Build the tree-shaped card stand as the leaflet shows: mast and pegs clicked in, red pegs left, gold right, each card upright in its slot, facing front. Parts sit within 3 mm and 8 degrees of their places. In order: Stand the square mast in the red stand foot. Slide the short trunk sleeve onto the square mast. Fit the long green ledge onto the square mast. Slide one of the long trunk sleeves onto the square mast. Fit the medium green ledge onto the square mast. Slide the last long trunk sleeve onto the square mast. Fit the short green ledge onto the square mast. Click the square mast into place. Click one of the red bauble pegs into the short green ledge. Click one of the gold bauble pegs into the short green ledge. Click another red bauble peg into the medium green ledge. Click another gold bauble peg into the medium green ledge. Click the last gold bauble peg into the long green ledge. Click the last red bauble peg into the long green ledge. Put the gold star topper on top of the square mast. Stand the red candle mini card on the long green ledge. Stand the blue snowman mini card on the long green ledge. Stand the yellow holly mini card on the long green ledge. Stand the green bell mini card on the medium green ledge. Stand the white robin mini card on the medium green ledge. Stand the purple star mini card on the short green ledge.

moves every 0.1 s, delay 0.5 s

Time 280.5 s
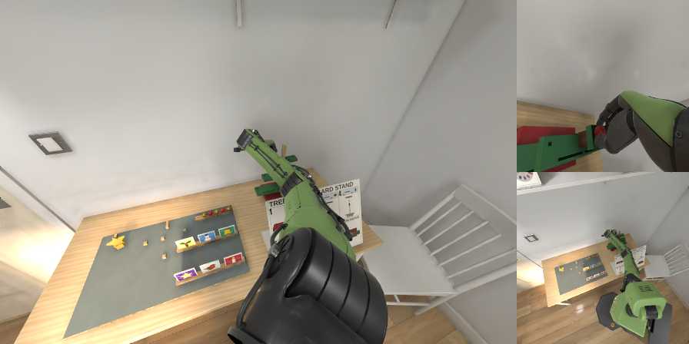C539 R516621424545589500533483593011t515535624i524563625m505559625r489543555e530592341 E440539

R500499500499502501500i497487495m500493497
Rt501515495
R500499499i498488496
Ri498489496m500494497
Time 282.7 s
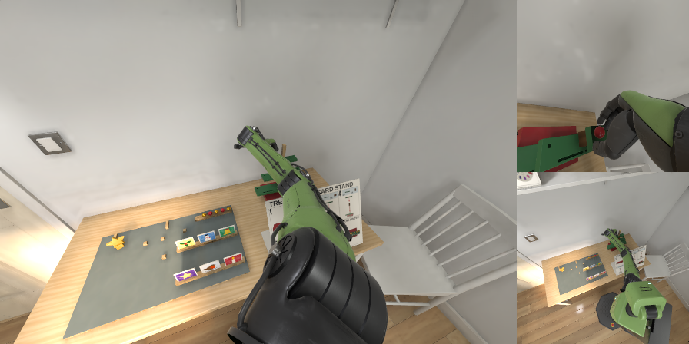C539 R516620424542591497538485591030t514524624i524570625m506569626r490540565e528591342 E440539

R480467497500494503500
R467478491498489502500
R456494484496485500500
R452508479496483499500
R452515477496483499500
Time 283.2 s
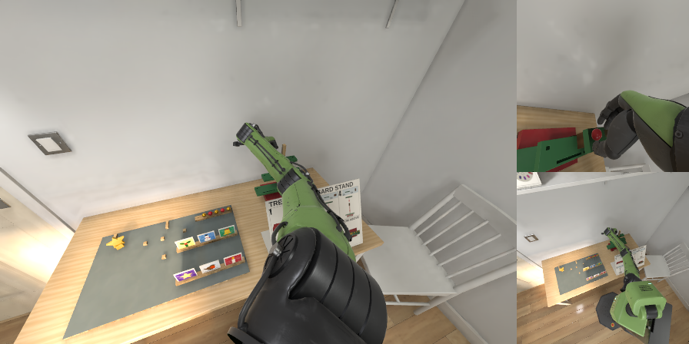C539 R514614424541591499537485592030t514524624i524569625m506569626r490541566e526588343 E440539

R454519474495483499500
R456520472495482499500
R457521471496482499500
R458521469496482499500
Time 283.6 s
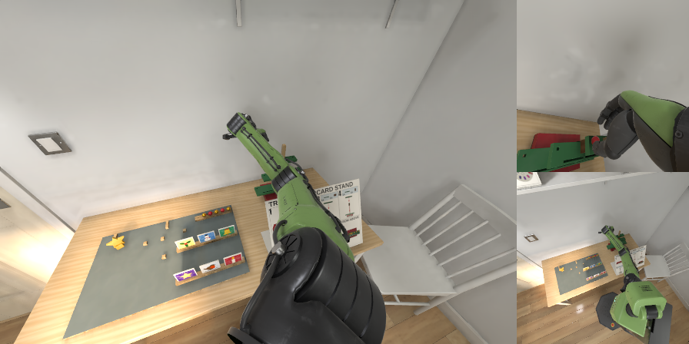C539 R498607420539592502521489597030t514524624i524570625m506569626r490541566e521591342 E440539

R459521468497482500500
R461522467498482501500
R462523466499482502500
R463524466499481502500
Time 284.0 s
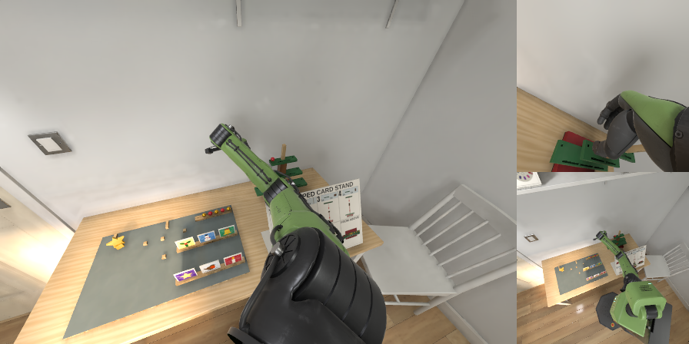C539 R479616408540591507494495600030t514524624i524569625m506569626r490541566e515601337 E440539

R465527468500481503500
R467531469501482505500
R469533469502482506500
R471533468502482507500
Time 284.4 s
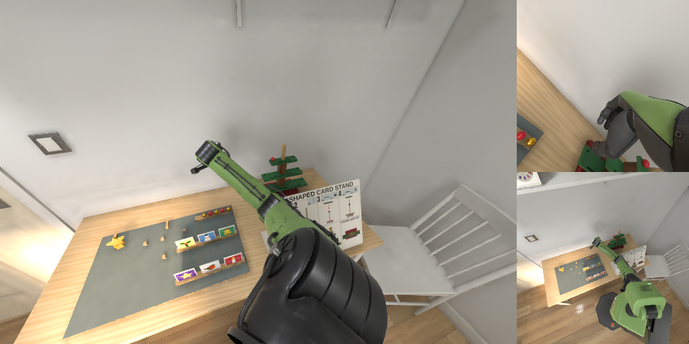C539 R462625395537592514467498595030t515524624i524569625m506569626r490541566e511611329 E440539

R474527467502484507500
R478519467501486506500
R486510479501492504500
R494504492
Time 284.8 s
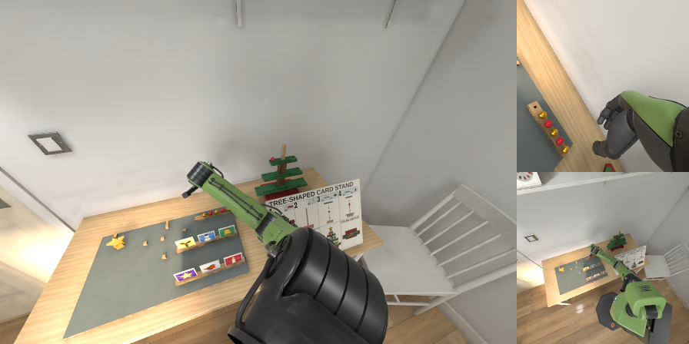C539 R448637381526593524443495582030t515524624i524569625m506569626r490541566e511621319 E440539

hold
hold
R500500500500500500500
B500500505
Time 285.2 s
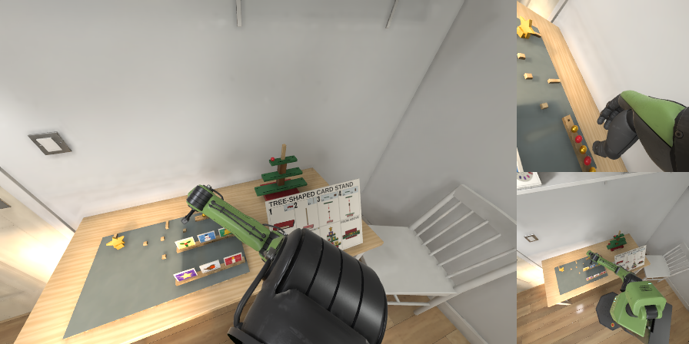C539 R437647369512594531427487567030t515524624i524569625m506569626r490541566e513628309 E440539

B500500511
B500500512
hold
hold
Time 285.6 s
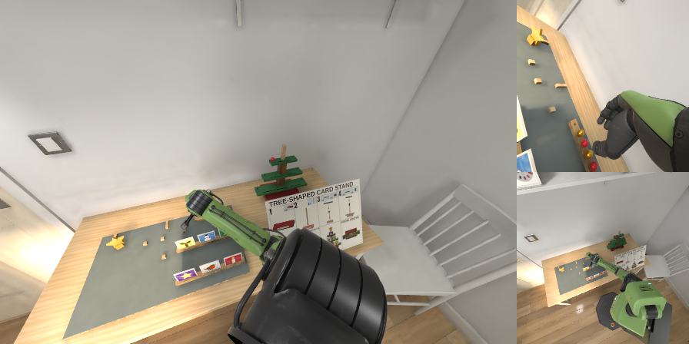C539 R436648368511594531426486566030t515524624i524569625m506569626r490541566e513629309 E440539

hold
R496512512t500498500i500501500m500502500
R491525524499500499500
R490534528
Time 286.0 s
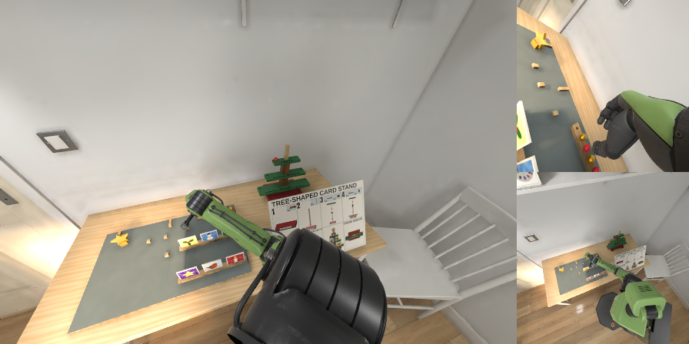C539 R437648368511594531426486566030t515524624i524569625m506569626r490541566e513629309 E440539

R493537526499501499500
R499536519499500500500
R503532513
R503526508
